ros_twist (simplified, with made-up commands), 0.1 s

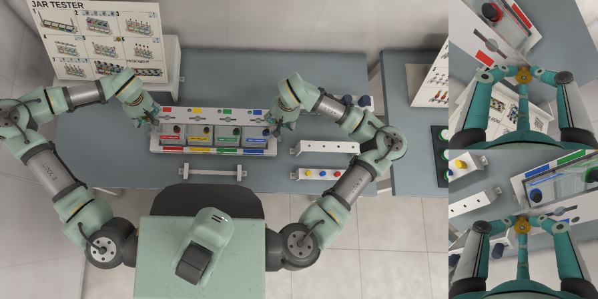R 449 -225 236, 0 0 -100, 75 66 0, 25, tips 0 -21 147, 16 10 147, -19 10 147. L 452 228 237, 0 0 -100, -96 27 0, 25, tips 0 21 147, 18 -9 146, -18 -10 146. Base. Camera 80 -44 1283, 24 0 -97, 3 -100 0

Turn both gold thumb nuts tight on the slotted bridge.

right_twist: {linear: {x: -0.003, y: 0.000, z: -0.005}, angular: {x: 0.00, y: 0.00, z: 2.11}}
right_gripper: {position: 0.030}
right_thumb: {thumb_x: 0.000, thumb_y: -0.016, thumb_z: -0.008}
right_index: {index_x: 0.013, index_y: 0.007, index_z: -0.006}
right_middle: {middle_x: -0.016, middle_y: 0.012, middle_z: -0.007}
left_twist: {linear: {x: -0.005, y: -0.001, z: 0.007}, angular: {x: 0.00, y: 0.00, z: 2.00}}
left_gripper: {position: 0.030}
left_thumb: {thumb_x: 0.000, thumb_y: 0.011, thumb_z: 0.002}
left_index: {index_x: 0.016, index_y: -0.010, index_z: 0.002}
left_middle: {middle_x: -0.015, middle_y: -0.004, middle_z: 0.001}
cmd_vel: {linear: {x: 0.000, y: 0.000}, angular: {z: 0.00}}
